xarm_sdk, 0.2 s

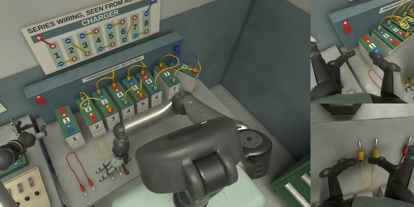R 428 68 774, 0 19 -98, -3 98 19, 25, tips 0 -22 129, 23 102 129, 0 20 131, -23 100 131. L 677 310 1033, 70 -49 -52, -60 -80 -6, 34, tips 0 27 144, 23 -103 129, 0 -25 146, -23 -101 131. Base. Camera 7 129 1918, 48 -31 -82, -52 -86 2
right.set_servo_cartesian([428.1, 67.9, 773.7, 169.1, 0.6, -178.3])
right.set_gripper_position(170)
right.move_thumb(0.0, -22.4, 129.1)
right.move_index(23.0, 102.3, 129.4)
right.move_middle(0.0, 20.5, 130.5)
right.move_ring(-23.0, 100.4, 131.2)
left.set_servo_cartesian([677.3, 310.1, 1032.8, -173.7, -58.3, -42.5])
left.set_gripper_position(227)
left.move_thumb(0.0, 26.6, 144.4)
left.move_index(23.0, -102.6, 129.2)
left.move_middle(0.0, -24.8, 146.3)
left.move_ring(-23.0, -100.9, 130.8)
base.move(0.0, 0.0, 0.0)

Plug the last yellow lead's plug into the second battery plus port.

right.set_servo_cartesian([427.6, 70.5, 760.9, 169.1, 0.6, -178.3])
right.set_gripper_position(171)
right.move_index(23.0, 102.2, 129.5)
right.move_middle(0.0, 20.1, 130.4)
right.move_ring(-23.0, 103.3, 128.4)
left.set_servo_cartesian([677.2, 310.0, 1032.8, -173.7, -58.2, -42.5])
left.set_gripper_position(225)
left.move_thumb(0.0, 26.1, 144.3)
left.move_index(23.0, -102.5, 129.3)
left.move_middle(0.0, -24.5, 146.3)
left.move_ring(-23.0, -103.2, 128.5)
base.move(0.1, 0.2, 0.0)
